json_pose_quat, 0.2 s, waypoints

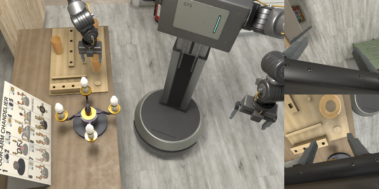R 288 -459 185, 0 0 -100, -38 93 0, 74. L 506 292 444, 0 0 -100, 0 100 0, 110. Base. Camera 1109 33 1369, -52 -13 -85, -34 94 6
{"right": {"position": [0.288, -0.459, 0.185], "rotation": [0.001, 0.192, -0.981, 0.001], "gripper": 0.074}, "left": {"position": [0.506, 0.292, 0.444], "rotation": [0.000, 0.000, -1.000, 0.001], "gripper": 0.110}, "base": [0.000, 0.000, 0.000]}

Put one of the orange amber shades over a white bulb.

{"right": {"position": [0.223, -0.471, 0.155], "rotation": [0.000, 0.235, -0.972, 0.000]}, "left": {"position": [0.506, 0.291, 0.444], "rotation": [0.000, 0.000, -1.000, 0.000]}}
